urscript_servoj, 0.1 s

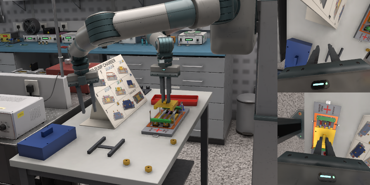R joints 71 4 -103 122 -114 89 30, 337 70 112, 1 0 -100, 100 0 1, 13. L joints 85 44 -107 91 -90 73 -20, 613 304 126, -10 -1 -100, -91 -41 9, 38. Torso joints 875. Base. Camera -134 1546 633, 36 -88 -29, -93 -36 -5
servoj([1.2454, 0.0666, -1.7986, 2.1240, -1.9852, 1.5458, 0.5304]) # right
rq_move(228) # right
servoj([1.4854, 0.7718, -1.8588, 1.5848, -1.5646, 1.2825, -0.3416]) # left
rq_move(179) # left
set_torso([0.875])
set_base([0.000, 0.000, 0.0000])

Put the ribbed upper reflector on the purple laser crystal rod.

servoj([1.2141, 0.0683, -1.8298, 2.0952, -2.0299, 1.5230, 0.5147]) # right
rq_move(240) # right
servoj([1.4731, 0.7816, -1.8356, 1.3927, -1.5469, 1.2697, -0.7420]) # left
set_base([0.000, 0.000, -0.0001])
